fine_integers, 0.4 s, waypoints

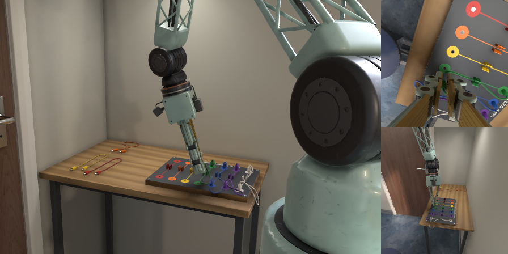R 414 -494 876, -29 -10 -95, 27 -96 1, 9. Base. Camera 85 531 1284, 32 -91 -25, -94 -34 3
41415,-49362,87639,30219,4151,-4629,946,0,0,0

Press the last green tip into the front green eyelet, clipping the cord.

42828,-48877,85516,30313,4038,-4533,0,-3,0,-4
